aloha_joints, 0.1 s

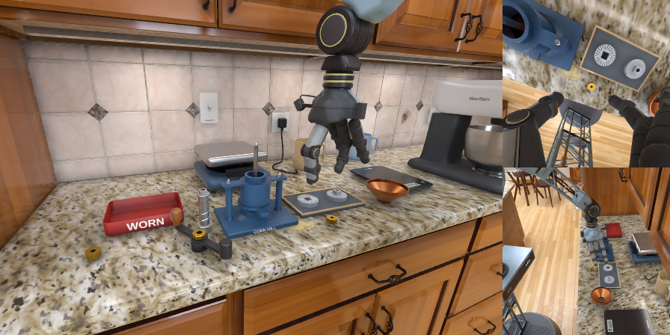R joints -33 19 0 118 0 42 91, 527 294 1055, 1 0 -100, 53 -85 1, 81, tips 0 -53 176, 30 125 157, 0 52 178, -30 121 160. Torso joints 545. Camera 24 552 1234, 94 -15 -31, -16 -99 2
[-0.571, 0.335, -0.007, 2.063, -0.006, 0.731, 1.585, 0.54, 0.000, -0.053, 0.176, 0.030, 0.125, 0.157, 0.000, 0.052, 0.178, -0.030, 0.121, 0.160, 0.545]

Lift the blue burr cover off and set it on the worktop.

[-0.539, 0.348, 0.069, 1.987, -0.026, 0.799, 1.333, 0.58, 0.000, -0.057, 0.176, 0.030, 0.125, 0.156, 0.000, 0.055, 0.178, -0.030, 0.126, 0.156, 0.544]
